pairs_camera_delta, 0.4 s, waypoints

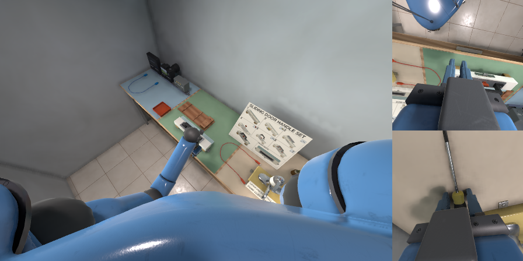R 684 397 822, 0 52 86, -79 53 -32, 42. L -19 138 790, 0 52 85, -71 -60 36, 16. Base. Camera 1684, 0 -52 -86

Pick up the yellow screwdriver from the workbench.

R: position x=+0 y=+0 z=+0 grip=-25 | L: position x=+0 y=+0 z=+0 | base forward=+0 left=+0 turn_left=+0.0
